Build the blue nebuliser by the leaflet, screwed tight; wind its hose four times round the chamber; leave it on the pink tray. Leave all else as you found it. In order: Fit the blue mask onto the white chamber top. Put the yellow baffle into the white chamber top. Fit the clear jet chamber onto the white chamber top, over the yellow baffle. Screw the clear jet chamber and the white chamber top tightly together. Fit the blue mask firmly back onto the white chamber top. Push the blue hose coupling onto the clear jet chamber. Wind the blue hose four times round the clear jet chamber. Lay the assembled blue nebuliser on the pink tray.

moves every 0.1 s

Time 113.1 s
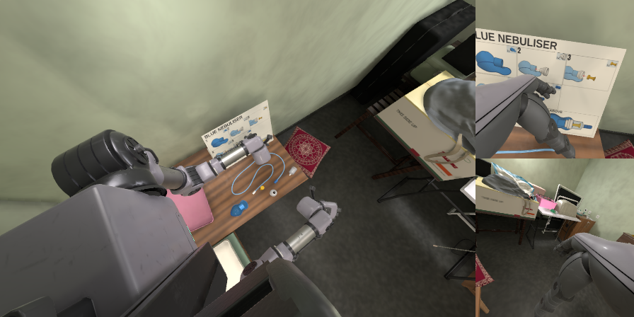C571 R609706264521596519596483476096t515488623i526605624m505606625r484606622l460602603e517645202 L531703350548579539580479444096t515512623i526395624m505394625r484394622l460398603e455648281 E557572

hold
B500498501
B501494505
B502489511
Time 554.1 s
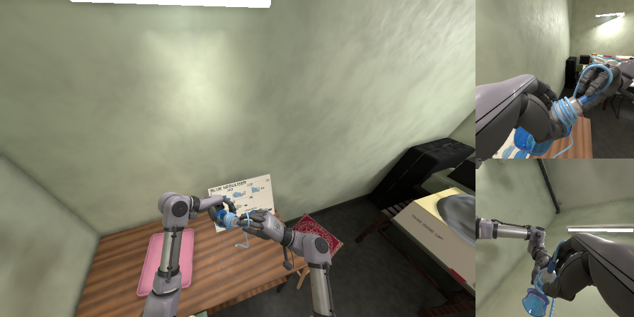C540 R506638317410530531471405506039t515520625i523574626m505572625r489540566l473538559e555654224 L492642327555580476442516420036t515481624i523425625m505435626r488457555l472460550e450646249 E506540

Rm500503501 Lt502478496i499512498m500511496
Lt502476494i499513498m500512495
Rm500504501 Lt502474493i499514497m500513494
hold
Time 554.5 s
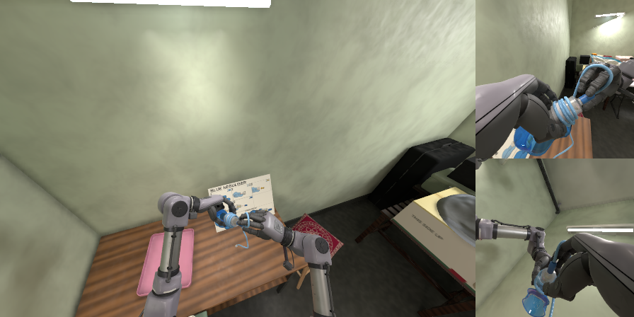C540 R506638317410530531471405506039t515519625i523574626m505573626r489540566l473538559e555654224 L492642327555580476442516421035t515480624i523426625m505435626r488457555l472460550e450646249 E506540

hold
Ri500500499
Ri500500499m500503500
R501500500t500498500i500503500m500505500
R500501500500499501500i500503500m500505500
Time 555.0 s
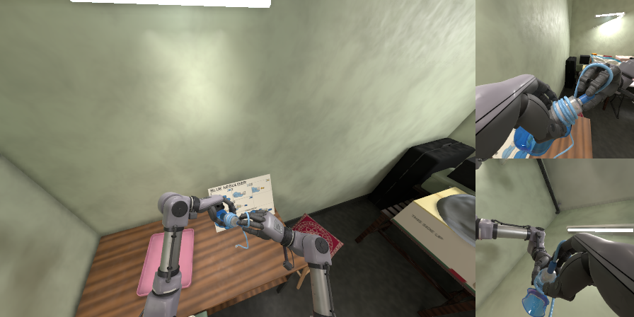C540 R506638317410530531471405506041t515519625i523575625m505575626r489540566l473538559e555654224 L492643327555580476442516420035t515480624i523426625m505435626r488457555l472460550e450646249 E506540

R500502501501499502500t500497500i500503500m500505499
R500502502501500503500t500497500i500504500m500506499
R500502502501500503500
R499503501501500503500t500496500i500505500m500507500
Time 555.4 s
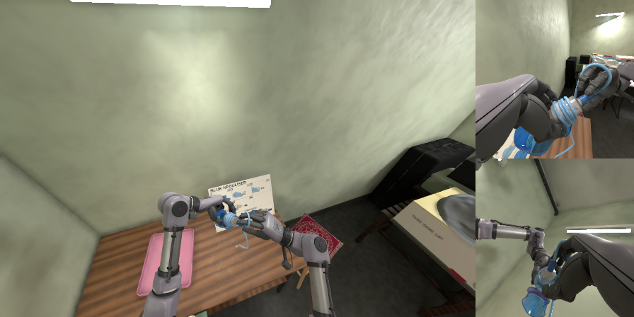C540 R506639318408527530474404505048t515516625i523579625m505579625r489540566l473538559e555654224 L491643327555580476442516420035t515480624i523426625m505435626r488457555l472460550e450646249 E506540

R499502501501500502500t500497500
R499503501501500502500t500496500i501505500m500508500
R500502501501500503500
R500502501501500503500t500496500i500505500m500508500
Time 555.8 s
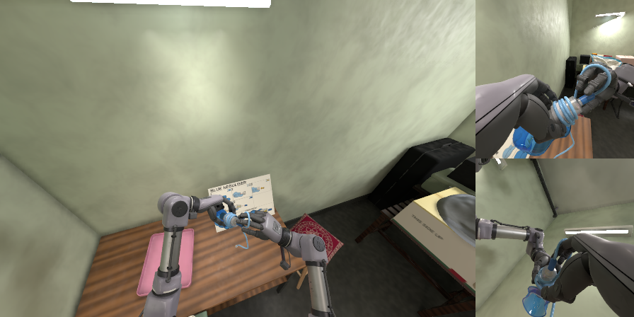C540 R506640318408523531477403504057t515512625i524585625m505584625r489540566l473538559e555653225 L491643327555580476442516420035t515480624i523426625m505435626r488457555l472460550e450646249 E506540

R500502501501500502500m500507500
R500502500501500502500t500496500i500504500m500508500 Lt502477495i499513498m500512495
R500502500501500502500t500496500i500503500 Lt501484497i499509499m500508497
R500502500501500503500t500496500i500504500m500507500 Lt501488498i499508499m500507497
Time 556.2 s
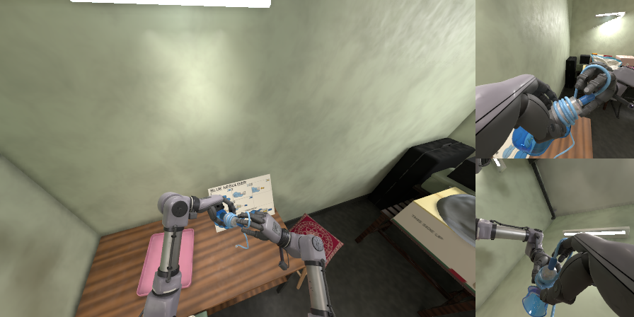C540 R505641318407520531480402503067t515508625i524589625m505590625r489540566l473538559e555653225 L491643327555580476442516420035t515480624i523425625m505435626r488457555l472460550e450646249 E506540

R500502501501500503500t500496500i500504500m500507500
R500503501501500502500t500496499i500504499m500507499
R500503500501500502500t500495500i500503500m500506499
R500503500501500502500i500501500
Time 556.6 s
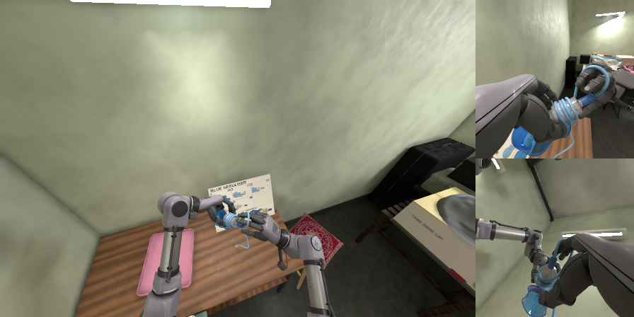C540 R505642319406516531483401502078t515503624i525594625m505597625r489540566l473538559e555653226 L491643327555580476442516420036t515481624i523425625m505436626r488457555l472460550e450646249 E506540

R500503500501500503500t500496500m500504499
R500502501i500500501m500503500
R500503501500500502500t500496500i500503500m500504500
R499503500501500503500m500502500
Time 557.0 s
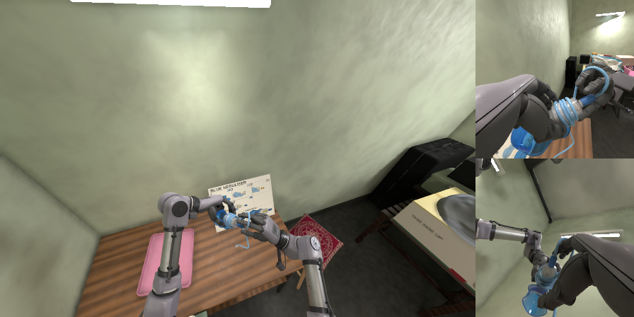C540 R505643319406513531487401501084t515498624i525595626m505600625r489540566l473538559e555653227 L491643327555580476442516420036t515481624i523425625m505436626r488457555l472460550e450646249 E506540

R499503500t500497500i500503500m500502500
R499503500501500502500t500498500i500502500m500502500
R500503500501500502500t500497500i500503500m500501501
R500504500500499503500t500497500i500503500m500500501
